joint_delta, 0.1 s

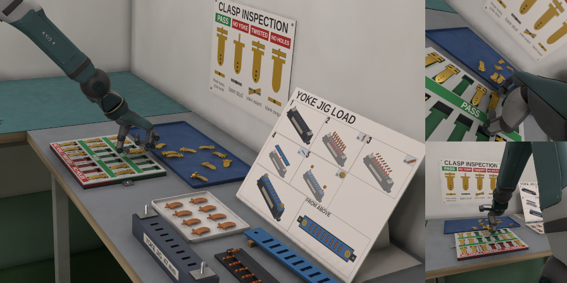R joints 72 19 119 5 2, 239 -497 26, 2 0 -100, 29 -96 1, 25, tips 16 19 107, 16 74 108, 6 44 65. Torso joints 475. Base. Camera -1359 -509 672, 93 -11 -35, -10 -99 6

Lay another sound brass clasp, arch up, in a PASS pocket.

R478444582480492485t500503499i500496499m500500500
